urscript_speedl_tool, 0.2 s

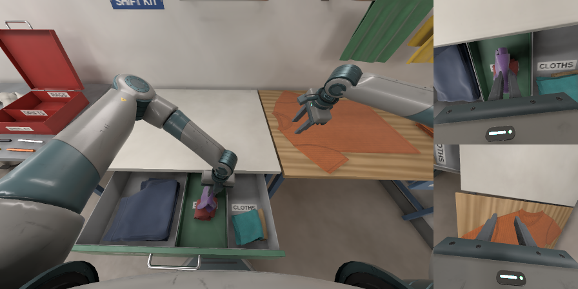R 359 445 500, 0 94 34, 0 -34 94, 50. L -26 671 282, -21 98 0, 98 21 0, 12. Base. Head 0 49. Camera 797, 0 75 66, 100 0 0

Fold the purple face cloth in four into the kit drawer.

speedl(in_tool([0.000, 0.000, 0.000, 0.00, 0.00, 0.00]), a=5) # right
rq_move(156) # right
speedl(in_tool([0.011, 0.085, 0.013, 0.05, 0.02, -0.01]), a=5) # left
rq_move(243) # left
set_base([0.000, 0.000, 0.00])
set_head([0.00, 0.00])
